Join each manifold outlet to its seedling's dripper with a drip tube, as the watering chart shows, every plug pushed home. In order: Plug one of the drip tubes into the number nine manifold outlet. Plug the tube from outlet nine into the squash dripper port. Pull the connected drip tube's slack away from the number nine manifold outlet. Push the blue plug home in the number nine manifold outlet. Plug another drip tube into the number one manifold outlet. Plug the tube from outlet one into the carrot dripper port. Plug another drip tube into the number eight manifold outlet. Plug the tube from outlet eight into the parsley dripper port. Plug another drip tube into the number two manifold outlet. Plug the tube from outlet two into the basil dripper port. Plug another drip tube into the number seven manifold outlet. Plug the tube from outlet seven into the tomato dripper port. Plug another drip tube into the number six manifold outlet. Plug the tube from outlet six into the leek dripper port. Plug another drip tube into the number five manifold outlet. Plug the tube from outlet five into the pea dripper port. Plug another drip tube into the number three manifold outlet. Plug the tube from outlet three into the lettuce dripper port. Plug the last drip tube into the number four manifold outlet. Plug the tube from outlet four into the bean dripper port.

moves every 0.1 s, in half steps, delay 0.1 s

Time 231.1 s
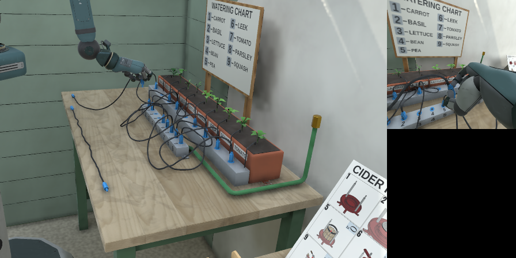C523 R458599598534575556593483467003t517535606i518559608m507546562e392480567

R542556600545508510500
R535578587536506509500
R523596559523504506500
R514602530511500502500
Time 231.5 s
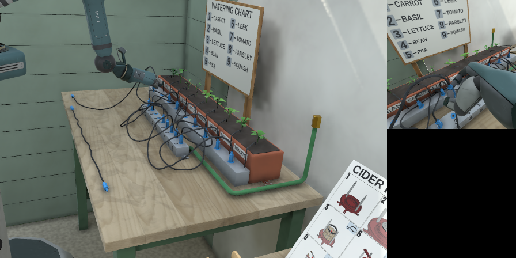C523 R467614620532557575592502460003t517535606i518559608m507546562e403501581

R507594513
R503578506
R500558502
R500540500t502511495i502490495
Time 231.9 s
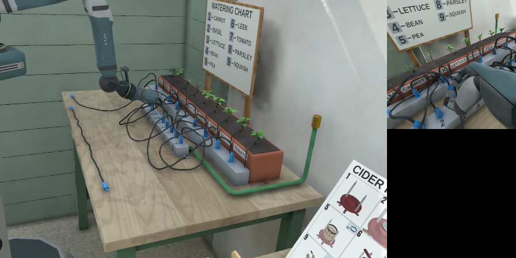C523 R468629622532556576592502460003t517535606i518559608m507546562e408514585

R500522498t501507497i501494497
Rt501506498i501495498
R502502500t501506497
hold
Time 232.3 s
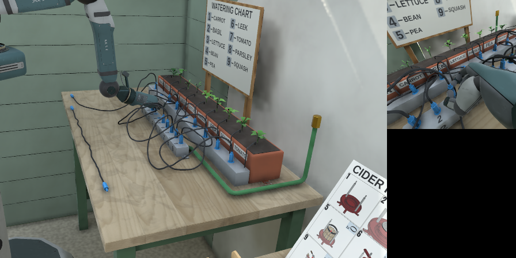C523 R468633622532556576592502460003t517535606i518559608m507546562e409519585

hold
hold
R498508502
R497512507500498500500
R499512506
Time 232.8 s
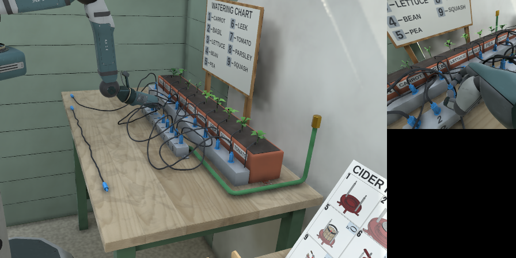C523 R468633623532556576592502460003t517535606i518559608m507546562e410520585

R500508500500500500500
R504506489500502500500
R508504480500504500500
R510502476500506500500
